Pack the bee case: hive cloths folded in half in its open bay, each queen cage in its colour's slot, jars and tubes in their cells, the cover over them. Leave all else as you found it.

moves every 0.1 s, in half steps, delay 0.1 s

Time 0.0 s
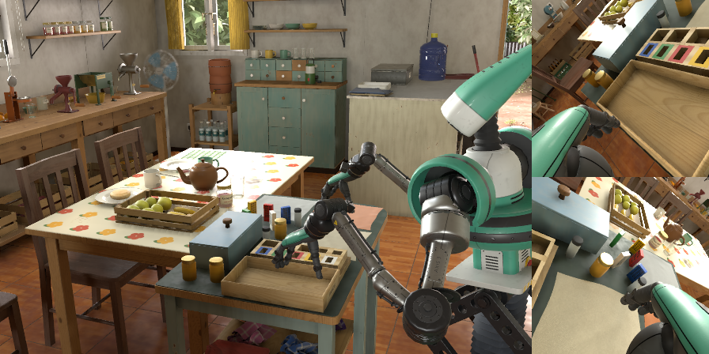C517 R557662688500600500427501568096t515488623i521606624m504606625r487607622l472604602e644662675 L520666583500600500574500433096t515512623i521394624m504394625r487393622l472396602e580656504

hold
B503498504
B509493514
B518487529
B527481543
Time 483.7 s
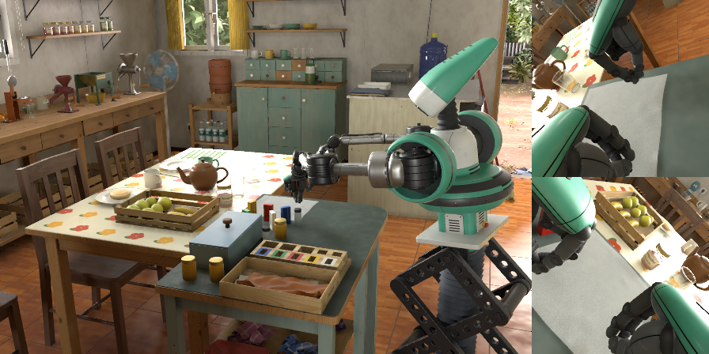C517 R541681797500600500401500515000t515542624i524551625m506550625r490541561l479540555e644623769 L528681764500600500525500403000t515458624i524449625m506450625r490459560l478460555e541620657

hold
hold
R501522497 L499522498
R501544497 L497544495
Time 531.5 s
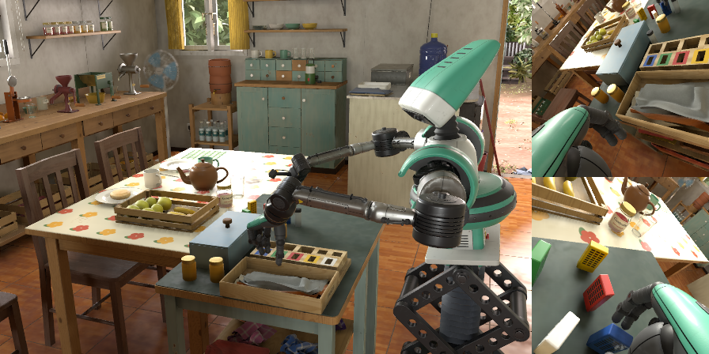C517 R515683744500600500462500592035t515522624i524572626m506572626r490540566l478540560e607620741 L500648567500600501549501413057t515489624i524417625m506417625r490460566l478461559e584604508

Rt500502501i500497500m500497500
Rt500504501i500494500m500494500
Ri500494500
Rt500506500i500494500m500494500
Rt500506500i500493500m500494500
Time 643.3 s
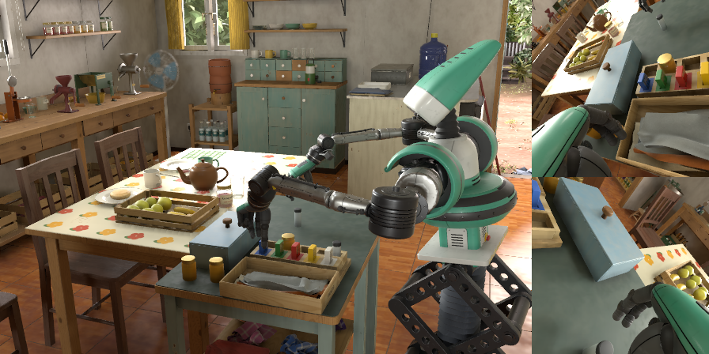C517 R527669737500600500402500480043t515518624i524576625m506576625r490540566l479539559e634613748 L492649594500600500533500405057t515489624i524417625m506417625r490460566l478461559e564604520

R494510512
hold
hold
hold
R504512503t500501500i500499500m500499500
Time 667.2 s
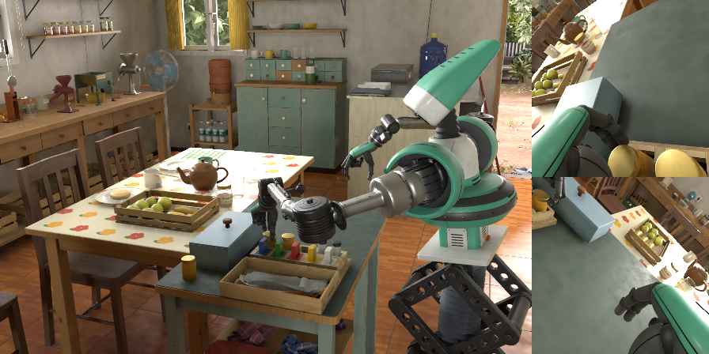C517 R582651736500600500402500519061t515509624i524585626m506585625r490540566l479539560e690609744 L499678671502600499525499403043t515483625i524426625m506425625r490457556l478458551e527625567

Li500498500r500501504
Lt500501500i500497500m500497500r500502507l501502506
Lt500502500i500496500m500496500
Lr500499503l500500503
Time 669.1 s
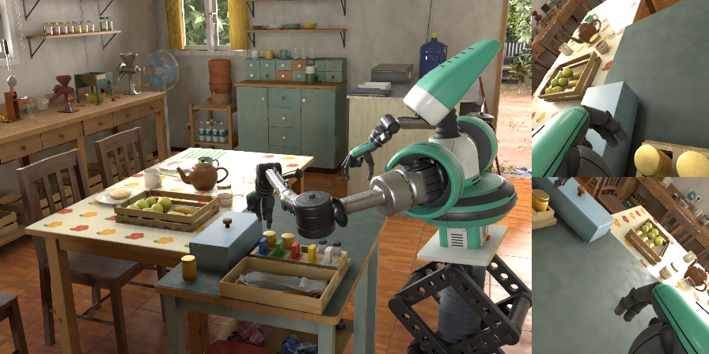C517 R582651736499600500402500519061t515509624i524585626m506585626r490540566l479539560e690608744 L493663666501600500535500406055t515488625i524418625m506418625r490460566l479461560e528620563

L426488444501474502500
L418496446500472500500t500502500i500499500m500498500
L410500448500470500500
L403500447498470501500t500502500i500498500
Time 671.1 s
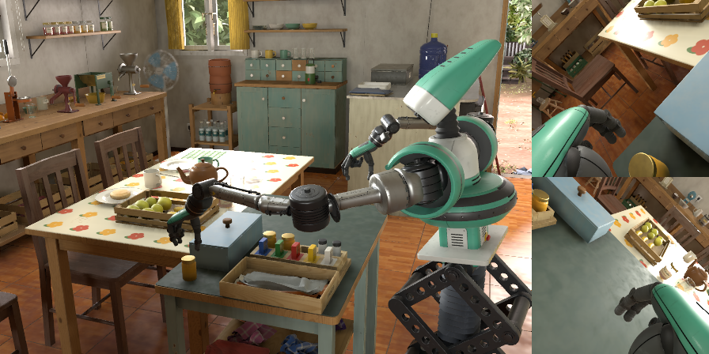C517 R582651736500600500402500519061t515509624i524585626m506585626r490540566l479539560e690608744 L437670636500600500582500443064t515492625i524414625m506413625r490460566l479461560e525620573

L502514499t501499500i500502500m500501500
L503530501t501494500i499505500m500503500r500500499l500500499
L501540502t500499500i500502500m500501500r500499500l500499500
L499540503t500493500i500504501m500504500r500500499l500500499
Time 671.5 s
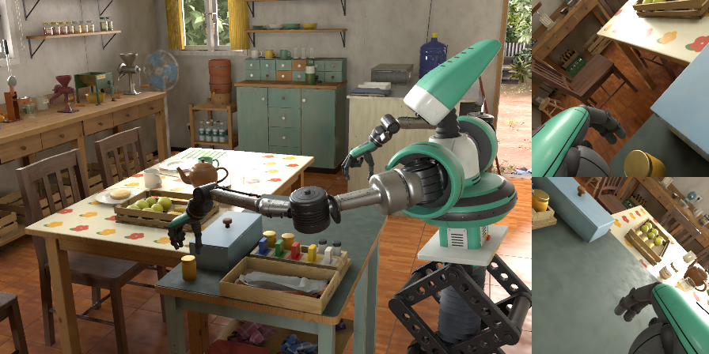C517 R582651736500600500402500519061t515509624i524585626m506585626r490540566l479539560e690608744 L437675636500600500582500443058t515489625i523417625m506415625r490460566l479461559e525622573

L501542502t500502500i500498500m500501500r500500501l500500501
L501536502m501500500
L502522499m500499500
Lm500499500
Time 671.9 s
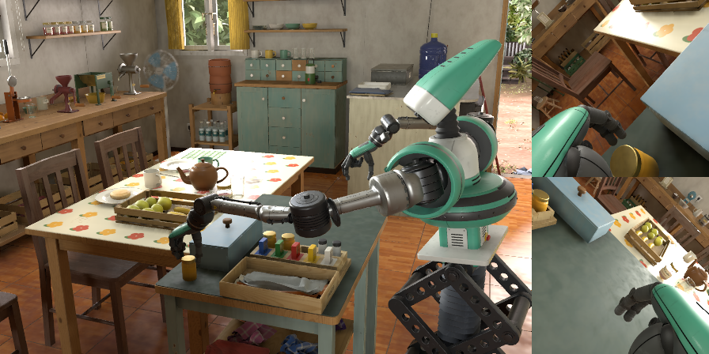C517 R582651736500600500402500519061t515509624i524585626m506585626r490540566l479539560e690608744 L437682636500600500582500443060t515490625i524416625m507416625r490460566l478461560e526625575

hold
hold
Lt500498500i500503500m500503500
Lt500496500i500505500m500505500
Li500505500
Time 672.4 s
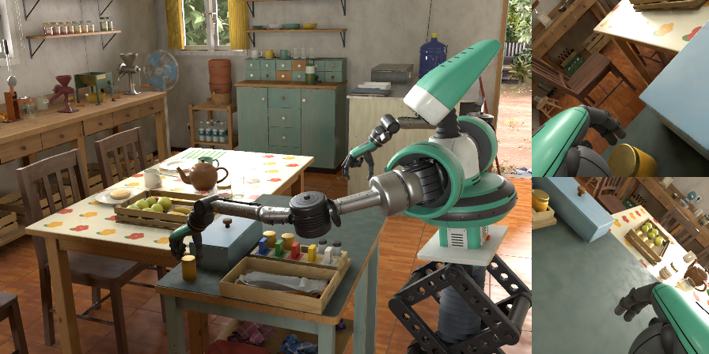C517 R582651736500600500402500519061t515509624i524585626m506585626r490540566l479539560e690608744 L437682636499600500582500443056t515489625i523418625m506418625r490460566l478461560e526625574

Lt500496500i500505500m500505500
Lt500496500i500505500m500505500
Lt500496500i500505500m500505500
Lt500496500i500504500m500505500
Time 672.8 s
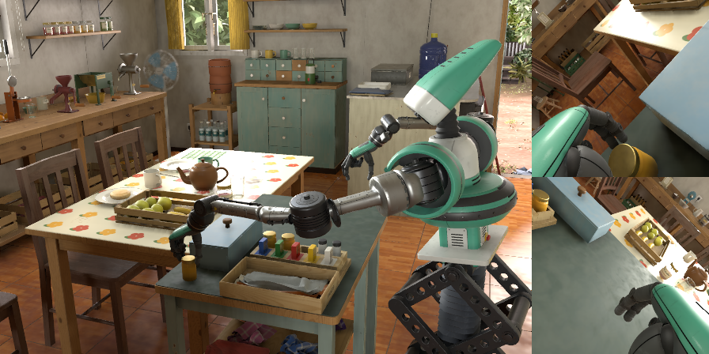C517 R582651736500600500402500519061t515509624i524585626m506585626r490540566l479539560e690608744 L437682636499600500582500443046t515485625i523424625m506424625r490460566l478461560e526625574

Lt500496500i500504500m500505500
Lt500495500i500504500m500505500
L500500500t500495500i500504500m500499500
Lt500499500i500504500
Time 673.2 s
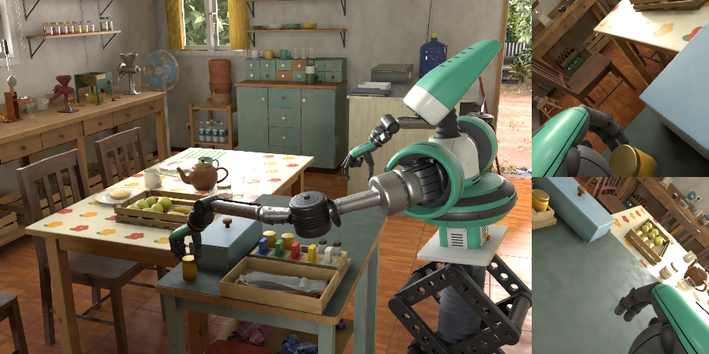C517 R582651736500600500402500519061t515509624i524585626m506585625r490540566l479539560e690608744 L437682636499600500582500443038t516481625i523428625m506428626r490460566l478461560e526625574

Li500504501
Lt500493498i500502499m500504499r500500499l501500499
Lt501486497i499504498m500508498r500500497l501500497
Lt501488498i499503499m500506499
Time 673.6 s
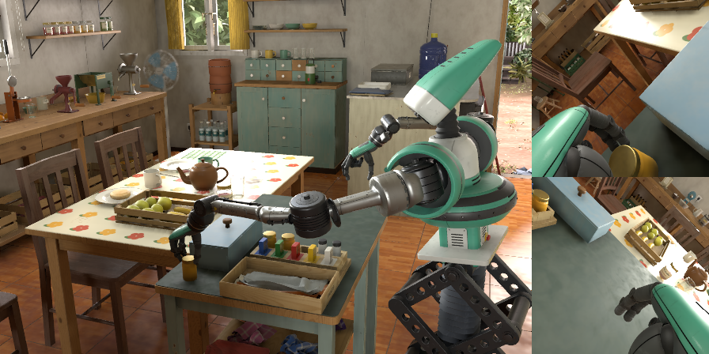C517 R582651736500600500402500519061t515509624i524585626m506585625r490540566l479539560e690608744 L437682636499600500582500443036t515479624i524429625m506428625r490460565l479461559e526625575

Li499504499m500505499r500500497
Lt501488498i500506499m500506499r500500497l501500497
hold
Lt501487498m500507498r500500497
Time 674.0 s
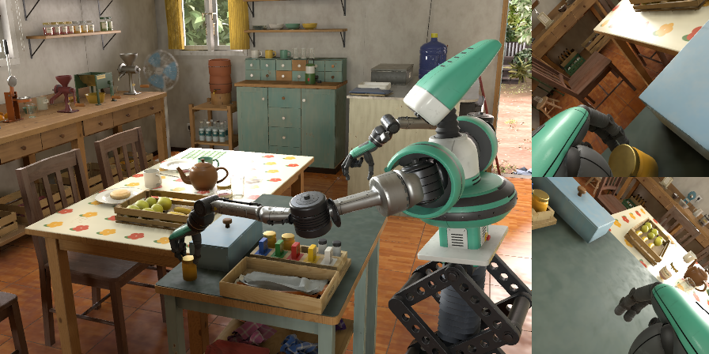C517 R582651736500600500402500519061t515509624i524585626m506585626r490540566l479539560e690608744 L437682636499600500582500443035t516479624i524429625m507428625r490460562l479461555e526625575

Li499506499r500500497l500500498
Ll500500498
L500498500t501486497r500499497l500499498
L500490500i499507499m499507498l500499498
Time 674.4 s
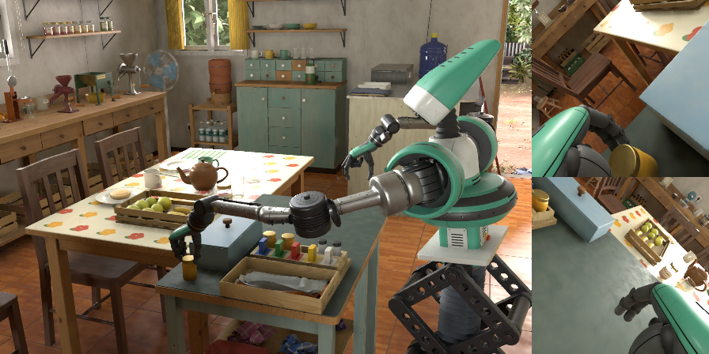C517 R582651736500600500402500519061t515509624i524585626m506585626r490540566l479539560e690608744 L437682636499600500582500443035t516479625i524429625m507428625r490460559l479461553e526625575

L500480500t501485497m499508498
L500470500r500499499l500499499
L502464499
L507454497499502498500t501484496i499508498r499499499l500499499
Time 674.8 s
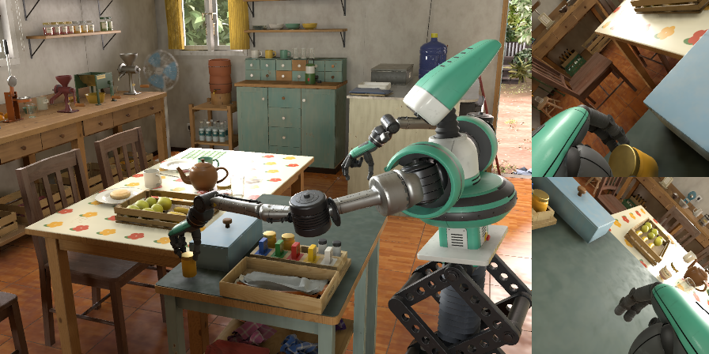C517 R582651736500600500402500519061t515509624i524585626m506585626r490540566l479539560e690608744 L437677636499600500582500443034t516478624i524430625m506429625r490459557l478459552e526623573

L513446496500506500500t501483496m500509497r499499499l500499499
L525436492500508500500e503472465
L537436489500510500500r500498499
L546446489500516500500
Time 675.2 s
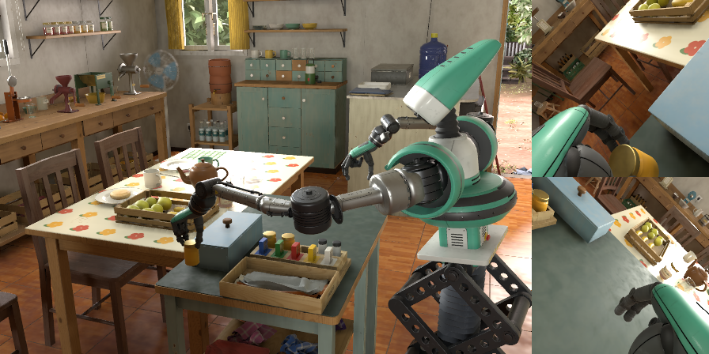C517 R582651736500600500402500519061t515509624i524585626m506585626r490540566l479539560e690608744 L441665635499600500579500439034t516478624i524430625m506429625r490458556l478458551e526618567

L557464488499522498500
L572474492501528497500
L587478496501532497500
L604480499500536500500
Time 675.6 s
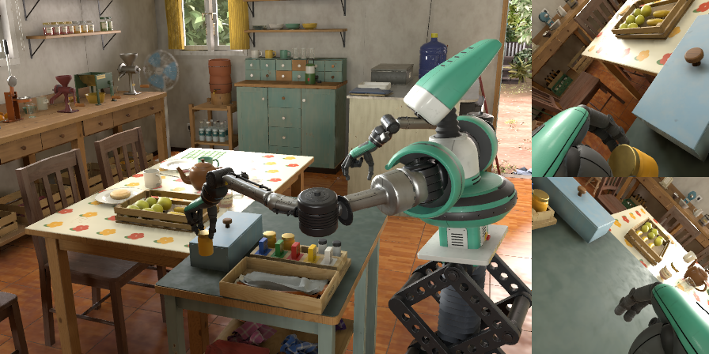C517 R582651736500600500402500519061t515509624i524585626m506585626r490540566l479539560e690608744 L455659633500600500567500426034t516478624i524430625m506429625r490457556l478458551e530617555

L613482503500536500500
L615486509501536497500
L613490512501536497500
L602494517499534498500
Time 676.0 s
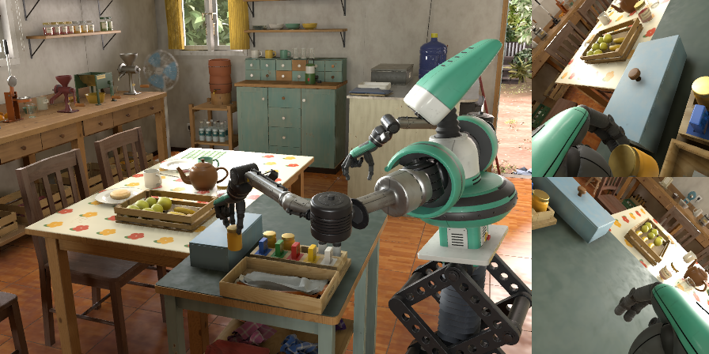C517 R582651736500600500402500519061t515509624i524585626m506585626r490540566l479539560e690608744 L478656635499600500546501411034t516478624i524430625m506429625r490457556l478458551e537615544

L592498524499532498500
L585500530501528497500
L583500533501524497500e501494497
L580498537499522498500
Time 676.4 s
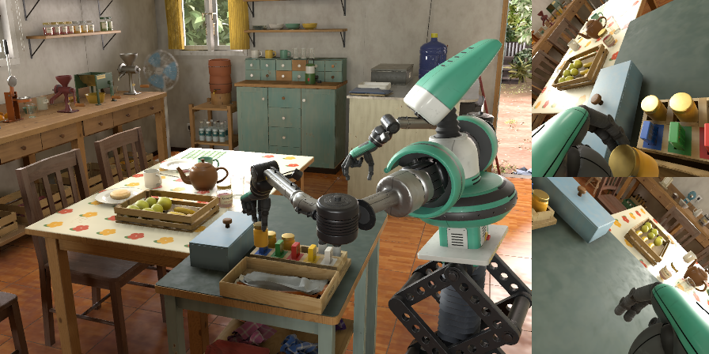C517 R582651736500600500402500519061t515509624i524585626m506585626r490540566l479539560e690608744 L496656640500600500527500404034t516478624i524430625m506429625r490457556l478458551e538615541

L579498539499522498500
L576498539502522499500
L571500537502522499500
L564500536500522500500
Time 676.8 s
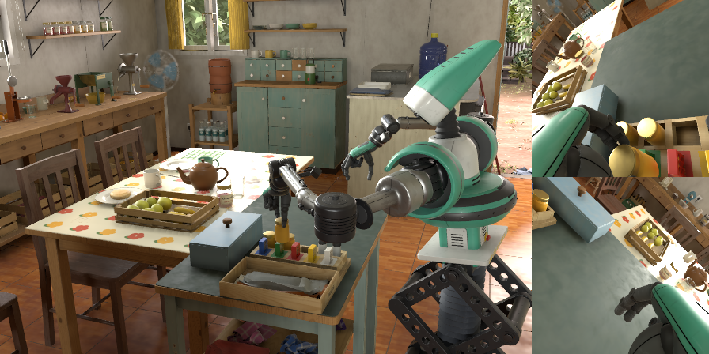C517 R582651736500600500402500519061t515509624i524585626m506585626r490540566l479539560e690609744 L512656648500600500512500401034t516478624i524430625m506429625r490457556l478458551e537615544

L557500535500522500500
L548500530500522500500
L542502526499518498500
L534506524501514497500
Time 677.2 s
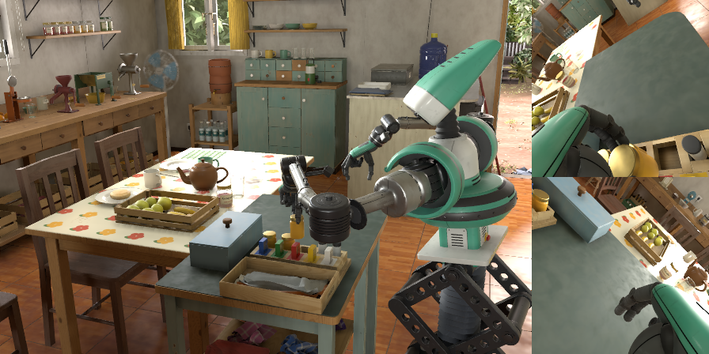C517 R582651736500600500402500519061t515509624i524585626m506585626r490540566l479539560e690609744 L522657655500600500497500400034t516478624i524430625m506429625r490457556l478458551e534617548

L528512522502510499500
L521518516500508500500
L517522512500506500500
L507524505
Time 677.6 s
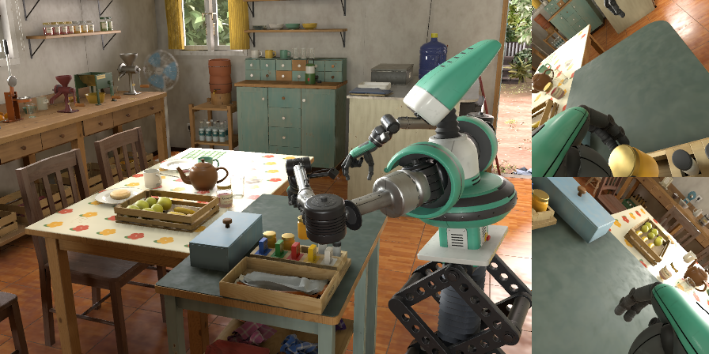C517 R582651736500600500402500519061t515509624i524585626m506585626r490540566l479539560e690609744 L527660659500600500491500400034t516478624i524430625m506429625r490457556l478458551e532619552

L503526501
L500526500t500483496i499508498e502502499
L500526500e501498497
L500516500
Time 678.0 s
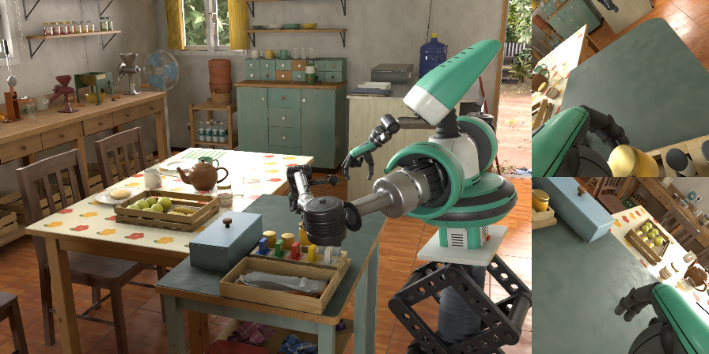C517 R582651736499600500402500519061t515509624i524585626m506585625r490540566l479539560e690608744 L528666659500600500491500400034t515478624i524430625m506429625r490457556l478458551e533620552

hold
hold
hold
L500502500
L499506503499500498500
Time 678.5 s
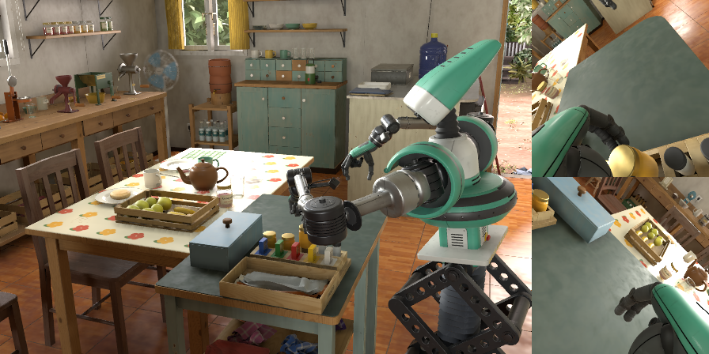C517 R582651736500600500402500519061t515509624i524585626m506585626r490540566l479539560e690608744 L528667659500600500491500400034t515478624i524430625m506429625r490457556l478458551e533620551

L499510503
L499510503
L500510500
L500510500
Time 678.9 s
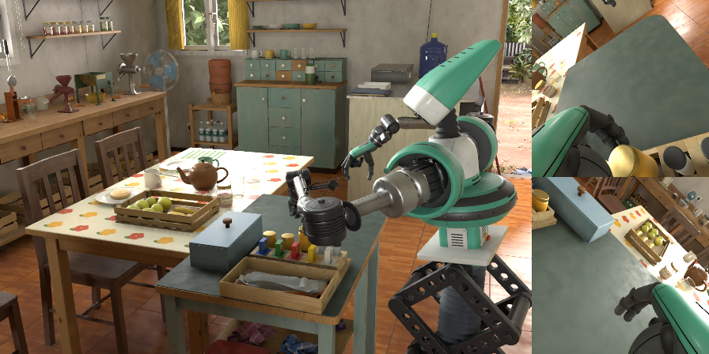C517 R582651736500600500402500519061t515509624i524585626m506585626r490540566l479539560e690608744 L527669659501600500491500400034t515478624i524430625m506429625r490457556l478458551e532621552

L500510500
L500510500
L500508500
L500506500
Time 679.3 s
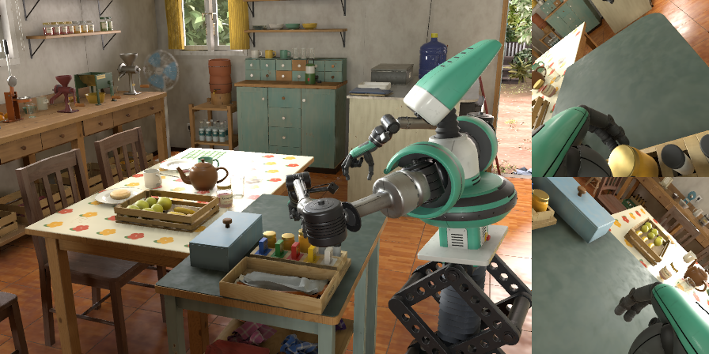C517 R582651736500600500402500519061t515509624i524585626m506585626r490540566l479539560e690608744 L527672659501600500490500400034t515478624i524430625m506429625r490457556l478458551e533622552

hold
hold
hold
L502506499
L502512499
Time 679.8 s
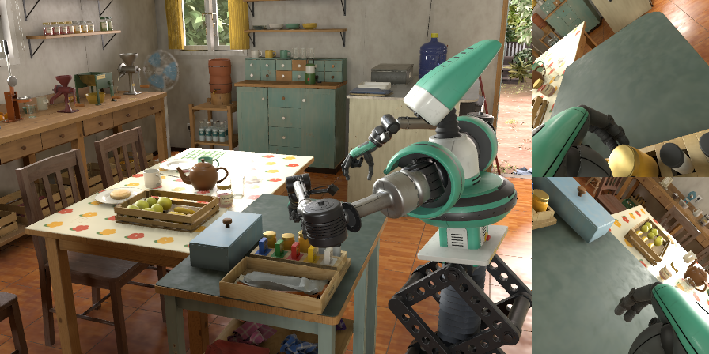C517 R582651736500600500402500519061t515509624i524585626m506585626r490540566l479539560e690608744 L527672659501600500491500400034t515478624i524430625m506429625r490457556l478458551e533622552

L500516500
L500518500
L500518500
L500514500
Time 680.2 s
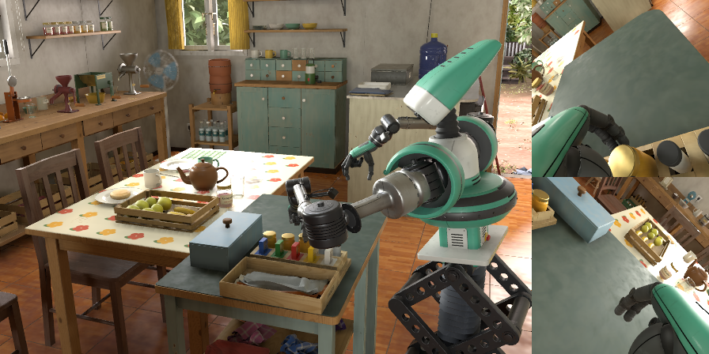C517 R582651736500600500402500519061t515509624i524585626m506585626r490540566l479539560e690608744 L527676659501600499490500400034t515478624i524430625m506429625r490457556l478458551e533623552

L500508500
hold
hold
hold
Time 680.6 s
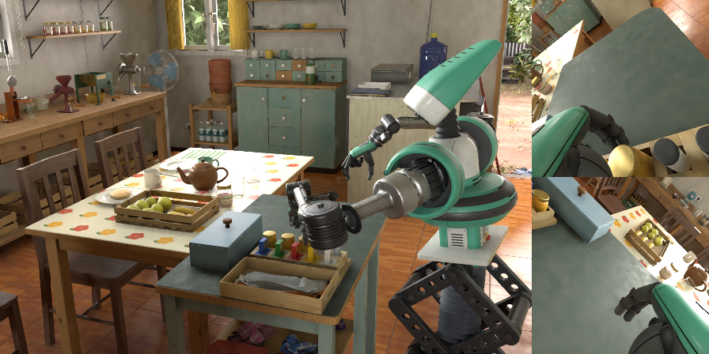C517 R582651736499600500402500519061t515509624i524585626m506585626r490540566l479539560e690608744 L527677659501600500490500400034t515478624i524430625m506429625r490457556l478458551e533623552

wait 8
Lt501487498i499506499m500507498
Lt500496499i500502499m500502499
Lt500501500i500499500m500499500
Lt500501500
Lt500501500i500498500m500498500
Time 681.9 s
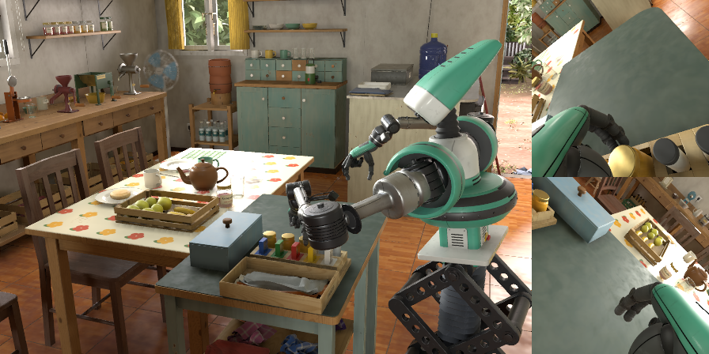C517 R582651736500600500402500519061t515509624i524585626m506585626r490540566l479539560e690608744 L527678659501600500490500400037t515481625i524429625m506428625r490457556l478458551e533623552

Lt500502500i500497500m500497500
Lt500503500i500496500m500496500
Lt500503500
Lt500502500i500498500r500502502l500501502
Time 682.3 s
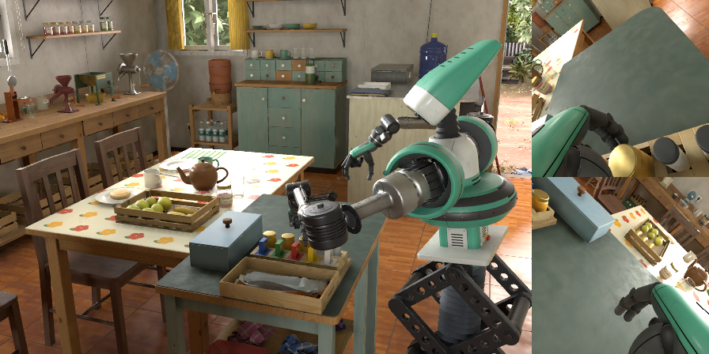C517 R582651736500600500402500519061t515509624i524585626m506585626r490540566l479539560e690608744 L527678659501600500491500400044t515483625i524425625m506424625r490457556l478458551e533623552

Lr500501504l500501503
Lt500502500i500497500m500498500r500502507l501502506
Li500496500m500497500l501501504
Lt500502500r500500504
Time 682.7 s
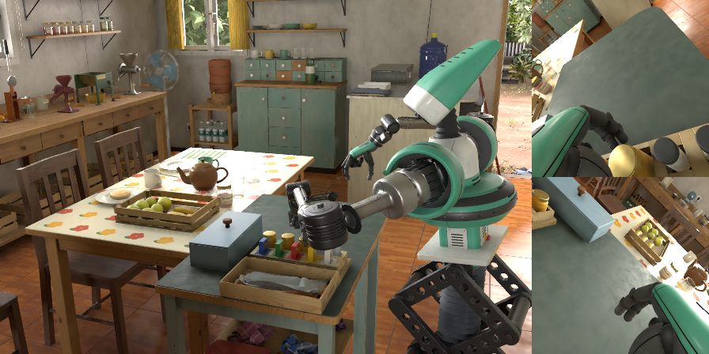C517 R582651736500600500402500519061t515509624i524585626m506585625r490540566l479539560e690608744 L527678659501600500490500400048t515485625i524422625m506422625r490459562l479460556e533623552

Lr500500502l500500502
Lr500500502
Ll500500502
Lr500500502l500500502
Lr500501501
Lr500501501
L500496500l501501501
L500480500
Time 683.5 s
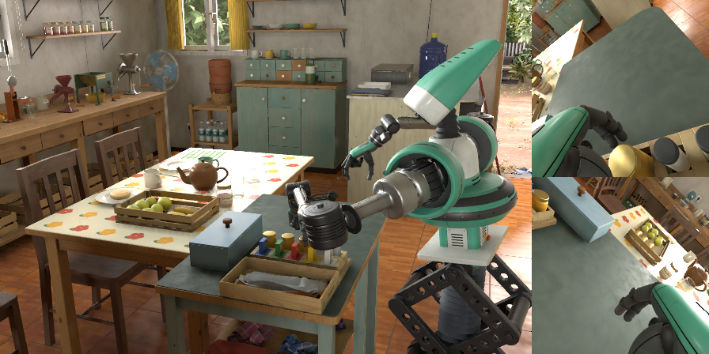C517 R582651736500600500402500519061t515509624i524585626m506585626r490540566l479539560e690608744 L527678659501600500490500400051t515486625i524421625m506420625r490460566l478460559e533623552

L500460500
L502450499
L499452498
L499470498
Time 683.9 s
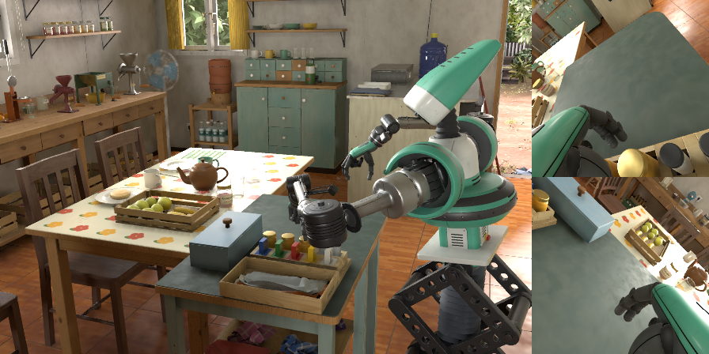C517 R582651736500600500402500519061t515509624i524585626m506585626r490540566l479539560e690608744 L527670659501600500491500400051t515486625i524421625m506420625r490460566l479461560e533621552

L500488500
hold
hold
L486488507498490501500
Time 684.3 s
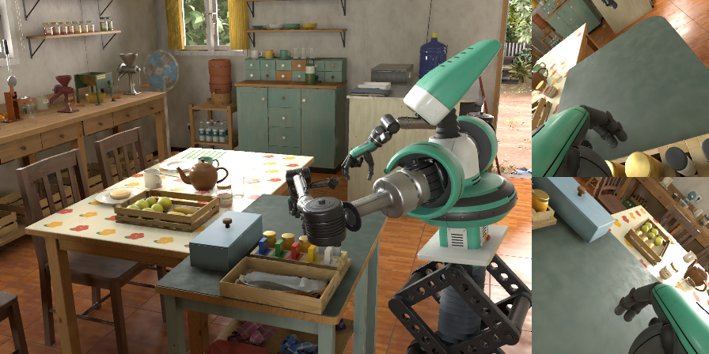C517 R582651736500600500402500519061t515509624i524585626m506585626r490540566l479539560e690608744 L527667659501600500491500400051t515486625i524421625m506420625r490460566l479461560e532621552

L472478511498478501500
L463472516501472502500
L460474517501470502500
L458480518501468502500
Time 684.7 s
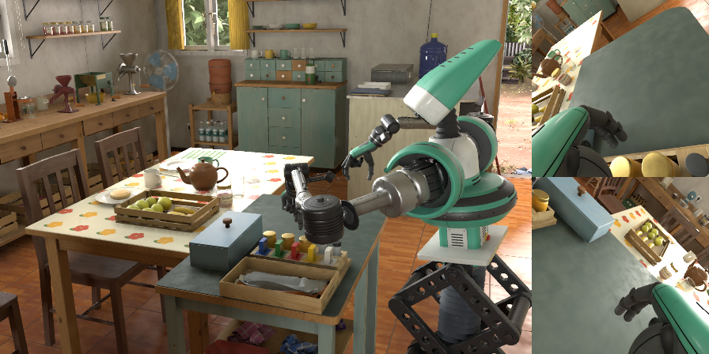C517 R582651736500600500402500519061t515509624i524585626m506585626r490540566l479539560e690608744 L520662662500600500508500400051t515486625i524421625m506420625r490460566l479461560e531620555

L458486518501466502500t500501500i500499500m500499500
L456490519501466502500
L452492521500466500500e489494523
L450494520500464500500
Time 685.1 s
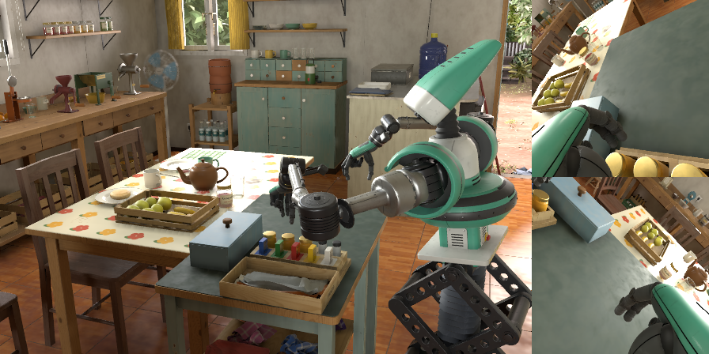C517 R582651736500600500402500519061t515509624i524585626m506585626r490540566l479539560e690608744 L511660666500600500532500405052t515487625i524420625m506420625r490460566l479461560e529619559

L450494520500464500500
L450494520501464502500
L449494523499462503500t500501500i500499500m500499500
L449494523499462503500
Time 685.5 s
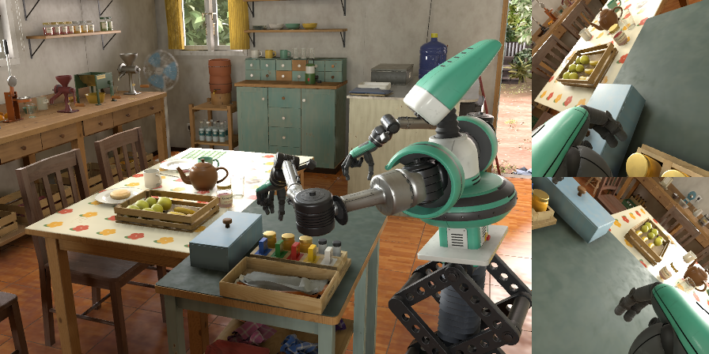C517 R582651736500600500402500519061t515509624i524585626m506585626r490540566l479539560e690608744 L501659670500600500556500417052t515487625i524420625m506419625r490460566l479461560e527619566

L449494523500462500500
L448496521500462500500
L446496522500462500500t500501500i500499500
L449496523501464502500
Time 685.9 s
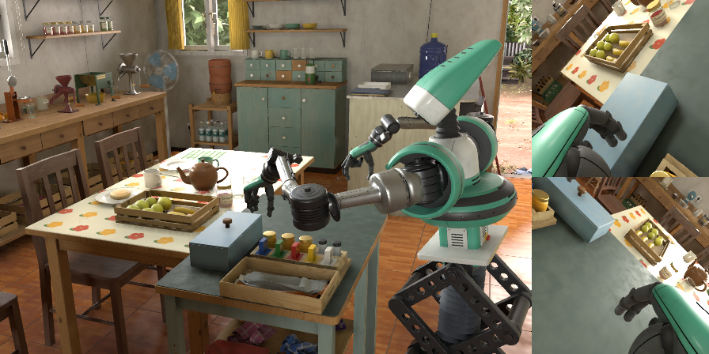C517 R582651736500600500402500519061t515509624i524585626m506585626r490540566l479539560e690608744 L490658675501600500576499435054t515488625i524419625m506419625r490460566l479461560e525619575

L449496523499464503500m500499500e493490550
L449498523499464503500
L448496521500464500500t500501500
L452498521500466500500
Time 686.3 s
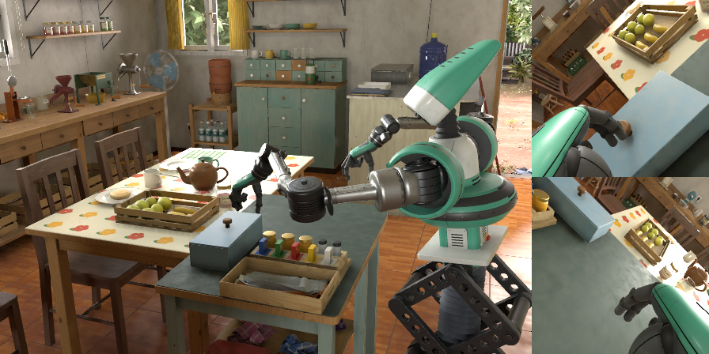C517 R582651736500600500402500519061t515509624i524585626m506585626r490540566l479539560e690608744 L479658680501600500590500456055t515488625i524418625m506418625r490460566l479461560e524618586

L451498519501468502500i500499500
L454498520499468503500
L454500520500468500500m500499500
L456500519500470500500
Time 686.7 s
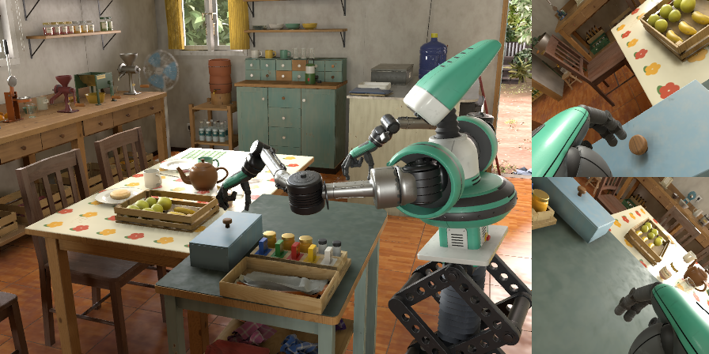C517 R582651736500600500402500519061t515509624i524585626m506585625r490540566l479539560e690608744 L469657684501600500598499478056t515489625i524418625m506418625r490460566l479461560e525617598

L461500516501474502500
L476498510499484503500
hold
hold
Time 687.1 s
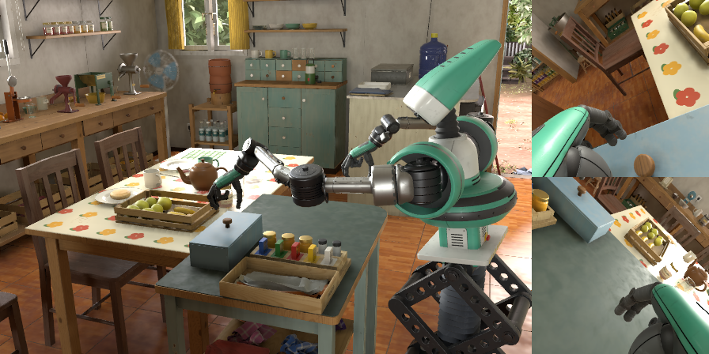C517 R582651736500600500402500519061t515509624i524585626m506585626r490540566l479539560e690608744 L464657686500600500600500491057t515489625i524417625m506417625r490460566l479461560e527616606

L502498499
L500504500t500497500i500503500m500503500
L497526504i500502500m500501500l500500499
L496550506t500491499i500504500m500504500r500500498l500499498
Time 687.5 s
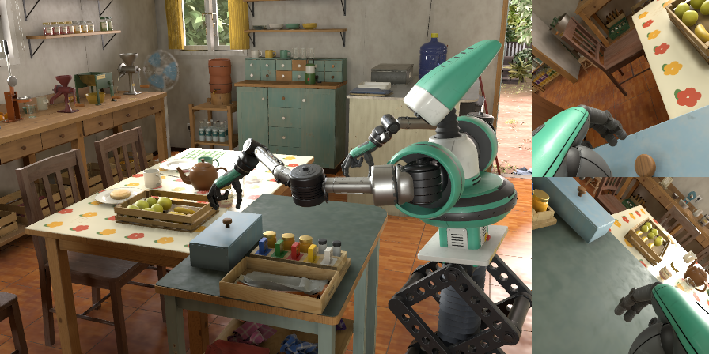C517 R582651736500600500402500519061t515509624i524585626m506585626r490540566l479539560e690608744 L463659686500600500600500491053t515487625i524419625m506419625r490460566l479461560e527617607

L498556505t500500499i500500501m500500501r500500501l500499500
L499546503t500495500i500503500m500503500r500500499l500500499e503514501
L500534500t500502500i500501500r500500501l500500501e502508499
L500522500
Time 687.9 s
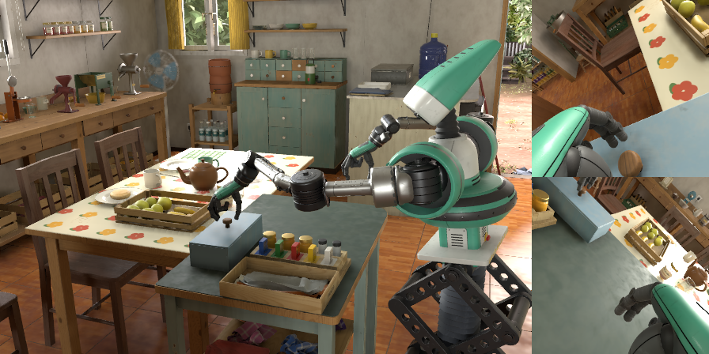C517 R582651736500600500402500519061t515509624i524585626m506585626r490540566l479539560e690609744 L463669687500600500600500490047t515483624i524422625m506421625r490460565l479461559e527620608

L502510499t500502500
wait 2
L500500500
Lt500497500i500503500m500502500
Lt500495500i500505500m500505500
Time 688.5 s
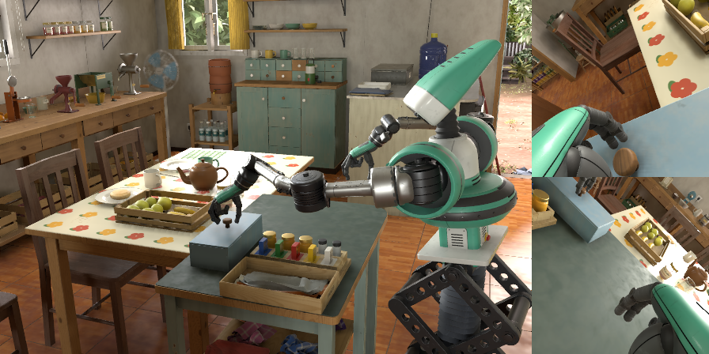C517 R582651736500600500402500519061t515509624i524585626m506585626r490540566l479539560e690608744 L463671687500600500600500491047t515484624i524422625m506422625r490460566l479461559e528621608

hold
Lt500496500i500505500m500505500
Lt500497500i500505500m500505500
Lt500497500i500505500m500505500
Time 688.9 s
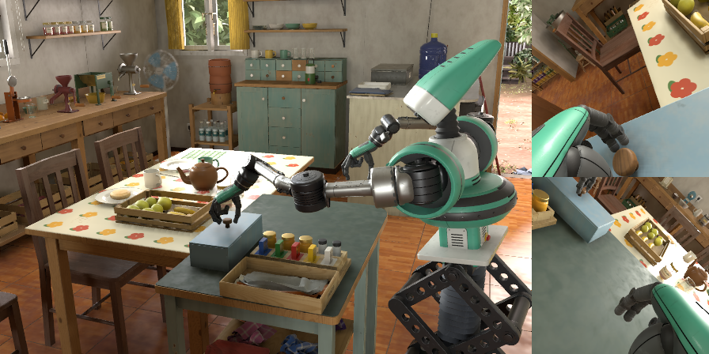C517 R582651736500600500402500519061t515509624i524585626m506585625r490540566l479539560e690608744 L463671687500600500600500491036t515479624i524429625m506428625r490460566l479461559e528621608

Lt500497500i500505500m500505500
Lt500496500i500505500m500505500
Lt500496500i500505500m500505500
Lt500496500i500502500m501500500
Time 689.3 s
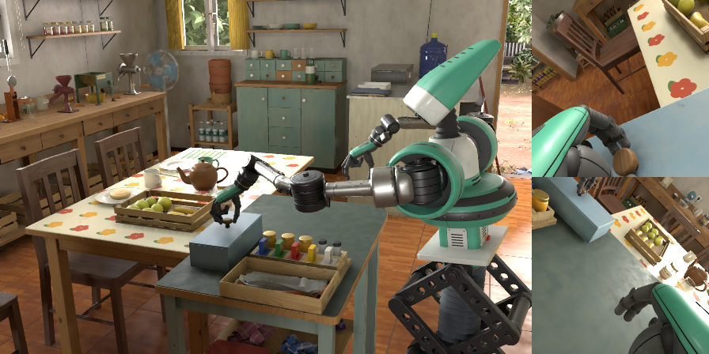C517 R582651736500600500402500519061t515509624i524585626m506585626r490540566l479539560e690608744 L463671687500600500600500491027t515476624i524434626m506433625r490460566l479461559e528621608

Lt500496499i499503499m500502499
Lt501483495i499509497m500508496r500500498l500500498
Lt503472490i498515495m499515494r500500497
Lt503468488i498517494m499516493l501500497
Lm499516493r500500497
Li497517494m499516494r500500497l501499498
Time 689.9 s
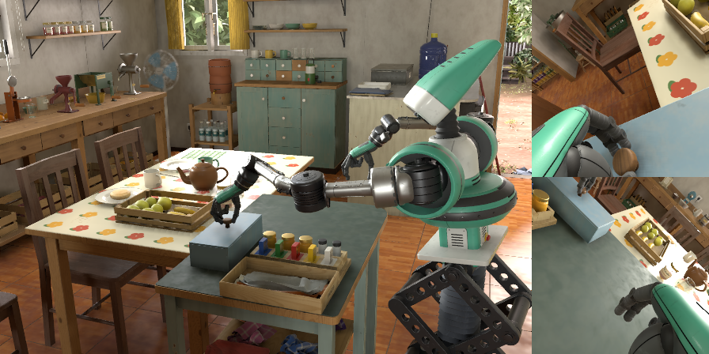C517 R582651736500600500402500519061t515509624i524585626m506585625r490540566l479539560e690608744 L463671687500600500600500491023t515473624i524435625m506435624r490460563l479461557e528621608

Ll501500498
Lm500515494r500500497l500500498
hold
Lr500499497l500500498
hold
